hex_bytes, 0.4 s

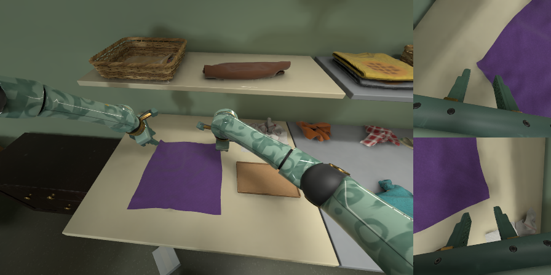R 65 515 467, 4 90 43, 8 -44 90, 42. L -230 511 493, 21 88 42, 42 31 -85, 42. Base. Head 6 46. Camera 1404, 0 72 70, 100 0 0

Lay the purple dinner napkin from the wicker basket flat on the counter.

7FD6E17718BD8037FF9F174393274479E775AEC9E7800800800800800
